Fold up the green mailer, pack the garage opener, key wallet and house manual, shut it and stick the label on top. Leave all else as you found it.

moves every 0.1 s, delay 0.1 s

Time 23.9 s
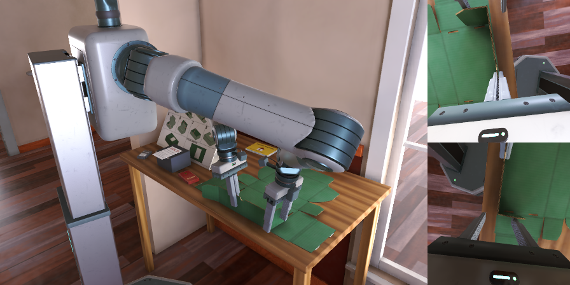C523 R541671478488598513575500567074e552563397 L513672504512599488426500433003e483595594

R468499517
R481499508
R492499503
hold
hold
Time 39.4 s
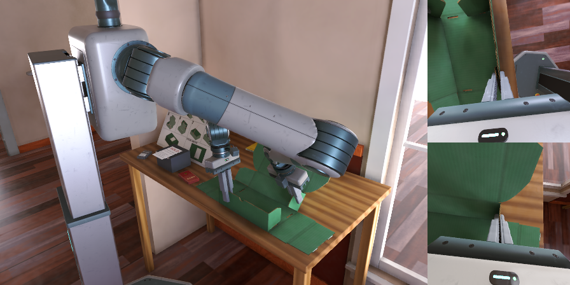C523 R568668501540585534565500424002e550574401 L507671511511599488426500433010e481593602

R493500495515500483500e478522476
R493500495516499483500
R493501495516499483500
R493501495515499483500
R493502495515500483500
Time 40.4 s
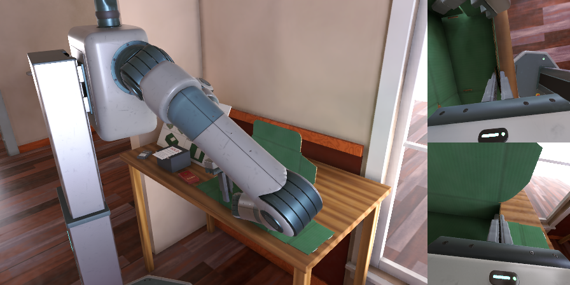C523 R563669497568543559565500424002e532592389 L507671511512599488425501433010e481593602

hold
L499499500499500500540
hold
hold
hold
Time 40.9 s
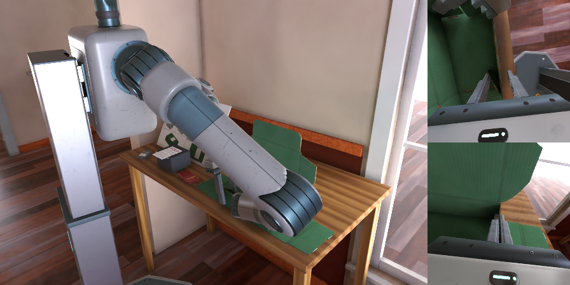C523 R563669497568543559565500424002e532592389 L507671511511598487425500433050e480593602

L500497501
L504488506e505488505
L508475511
L506458512500499500500
L499449511500496500500
L492459514500490501500
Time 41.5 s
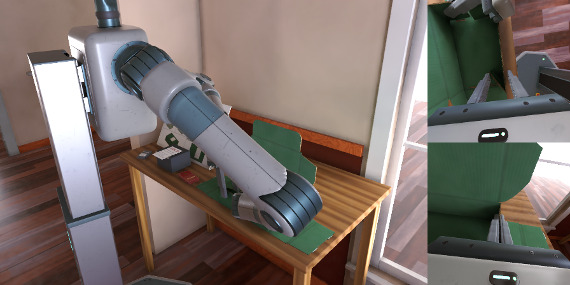C523 R563669497568543559565500424002e532592389 L510662515512598487426500433050e483584606

L487477519501484503500
L485492523501480504500
L485498525500478504500
L485499525500478503500
L485500525500478503500
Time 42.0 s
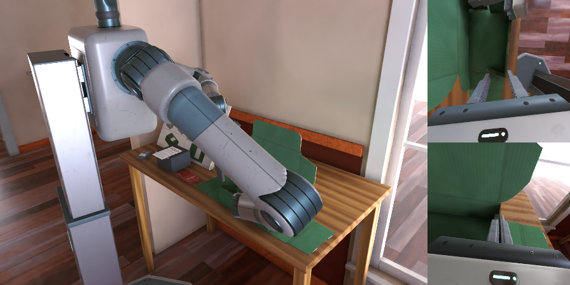C523 R563669497568543559565500424002e532592389 L505653524510599490446497416050e478585614

L485500524501478503500
L485500523500478504500e483504515
L485499524501478504500
L484499524500478503500
L484499524500478503500
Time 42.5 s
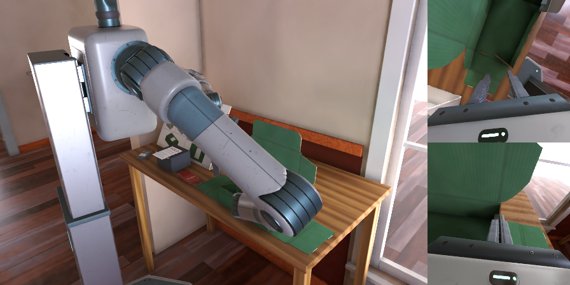C523 R563669497568543559565500424002e532592389 L499653534508600494478496403050e470587621

L484500525500478503500
L484500525501478503500
L484501525501478503500
L484503526501478503500
L484506528501478503500
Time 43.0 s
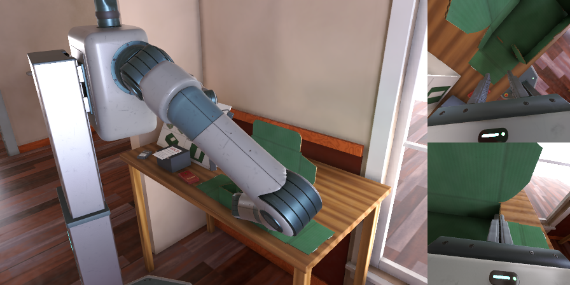C523 R563669497568543559565500424002e532592389 L493654546505600497513496401050e459590628

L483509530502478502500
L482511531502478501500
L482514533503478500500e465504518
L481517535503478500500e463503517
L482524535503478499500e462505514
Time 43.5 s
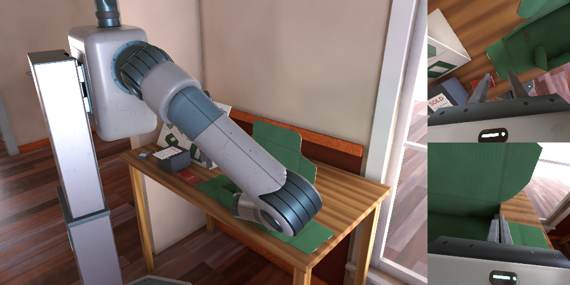C523 R563669497568543559565500424002e532592389 L486658560503600501546500411050e445592636

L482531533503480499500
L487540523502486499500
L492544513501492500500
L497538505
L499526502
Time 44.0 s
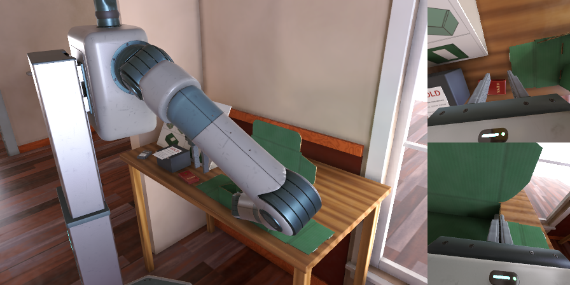C523 R563669497568543559565500424002e532592389 L481675571503600504565502424050e432598637

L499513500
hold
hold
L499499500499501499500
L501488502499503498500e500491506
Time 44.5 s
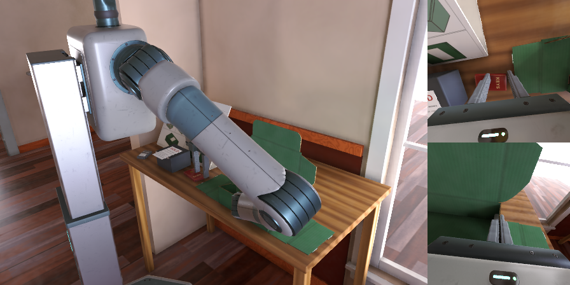C523 R563669497568543559565500424002e532592389 L481677571501600506565504424050e433599637

L506485507499509498500
L512487513499514499500
L511501512500514500500
L508512509500510500500
L503517504
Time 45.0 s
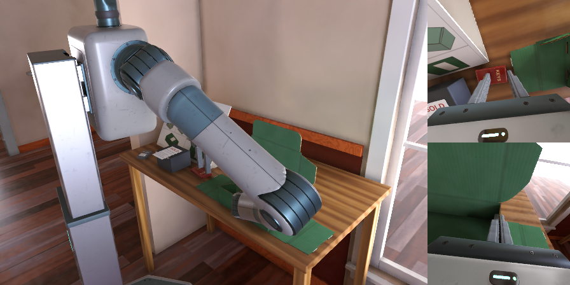C523 R563669497568543559565500424002e532592389 L484674575503600505553503415050e434594639

L501515502
L499513501
hold
hold
L499502501
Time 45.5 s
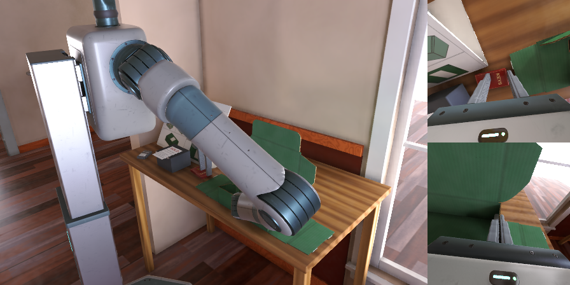C523 R563669497568543559565500424002e532592389 L485677575503600504551501414050e433594639

L499491501
L499480501e502490506
L499473501
L499478499
L499489499
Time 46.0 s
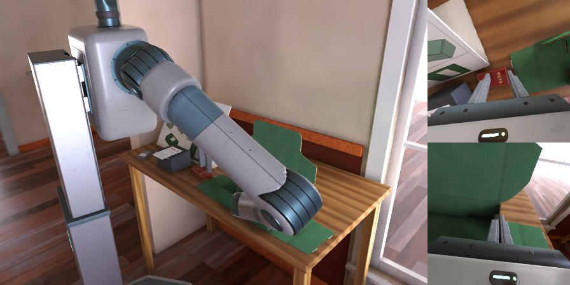C523 R563669497568543559565500424002e532592389 L485671576503600505551503414050e435591641

hold
hold
hold
hold
L493500494500494500500
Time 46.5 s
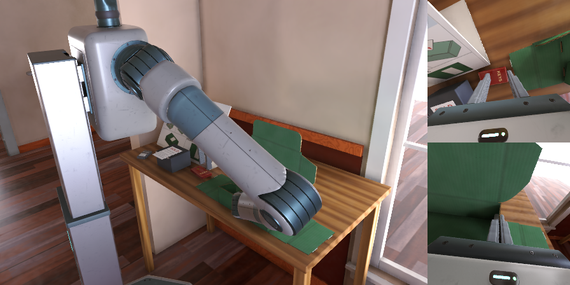C523 R563669497568543559565500424002e532592389 L485669575503600505551503414050e435591641

L488500489500488499500
L484500484499484499500
L483500484499483499500
L483500484499482499500
L483500484500482499500
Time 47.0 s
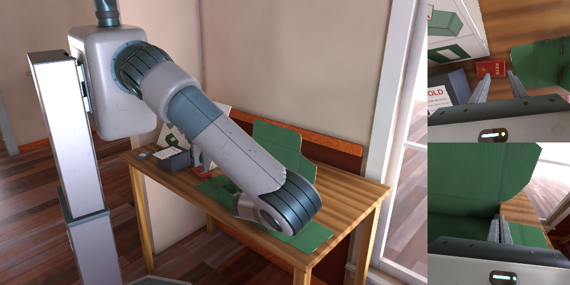C523 R563669497568543559565500424002e532592389 L479669570503600505569501427050e432597638

L483500484500483499500
L484501485500484499500e496513492
L488508490500489500500
L494515495500494500500
L498519499
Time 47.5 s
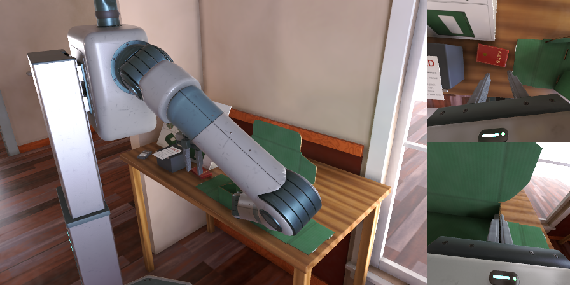C523 R563669497568543559565500424002e532592389 L473672564503600505582501443050e430603635

L501519501
L503516503
L505513505
L507509507
L508506507
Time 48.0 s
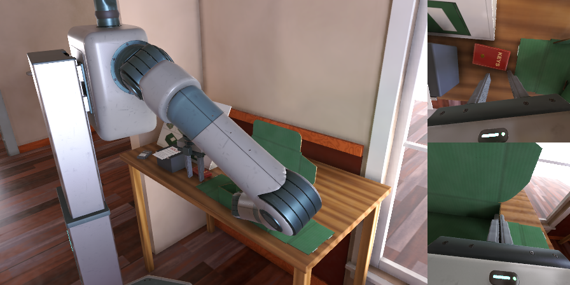C523 R563669497568543559565500424002e532592389 L475679566502600505583501444050e428604634

L506503505
hold
hold
hold
L503501499
L505500497
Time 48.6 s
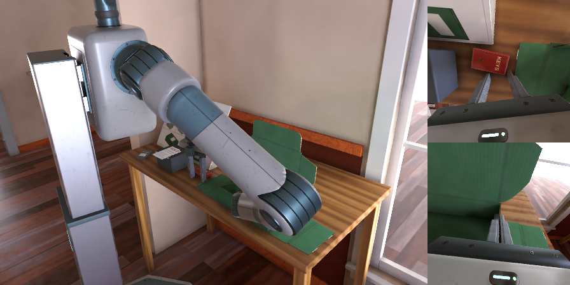C523 R563669497568543559565500424002e532592389 L477679567502600505582501443049e429604634

L508500495
L508499494500500499500
L505493495497500497500
L505486495494501494500
L506479495492503492500e489487513
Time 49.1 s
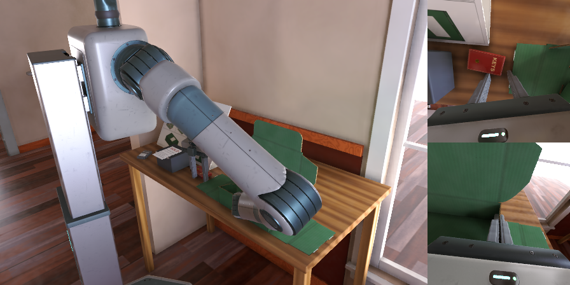C523 R564669496569543558565500424002e532592389 L479678565505600502582497443049e429604634

L510477494492506491500
L515477492492510491500
L519481491493514491500
L523492491498516495500
L525505489503515499500
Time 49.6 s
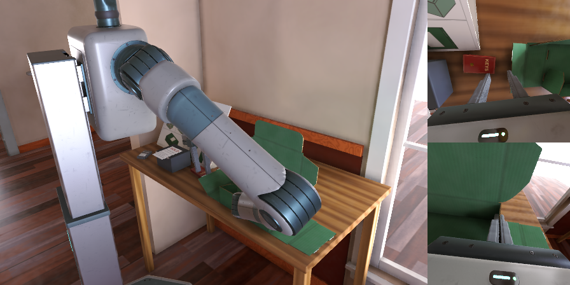C523 R564669496570544557563500423002e532592389 L485670563514599491571483432048e428598639

L526517485506510502500
L524524482506505504500
L514518486505502504500
L507509491504500502500
L502503496502500501500
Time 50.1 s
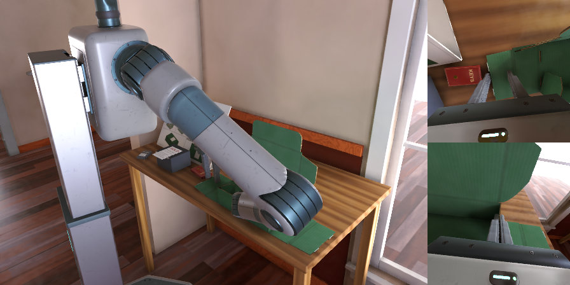C523 R563669497568544558565500424002e532592389 L493677557509600498565493424050e442603630

L500500498
hold
hold
L503489507501498492500
L506480516503497485500e482492515
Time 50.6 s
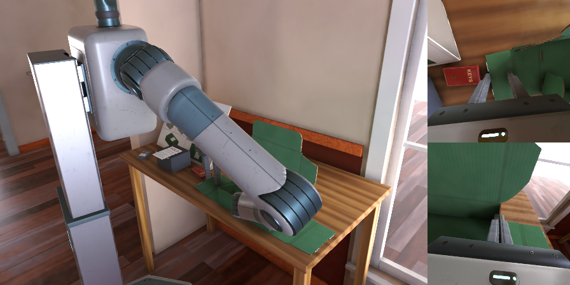C523 R563669496569544558565500424002e532592389 L494677557510600499565493425050e442603629

L514480525505496480500e476492517
L521488529506496479500e477495514
L529495531507496479500e478500509
L532498531507496479500e480502506
L531499524506497482500e487505501
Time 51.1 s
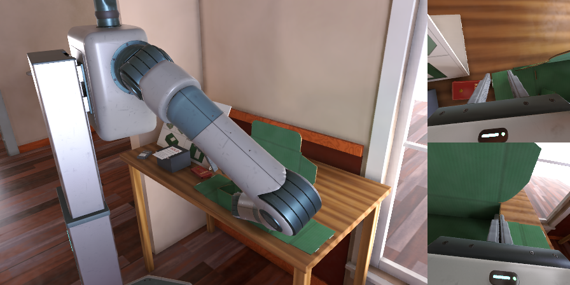C523 R563669497568543559565500424002e532592389 L504671569540591508565478427050e433601635

L528499515505497486500e495506497
L522499502503498491500e505508493
L517499491e512507490
L515500484
L514499481
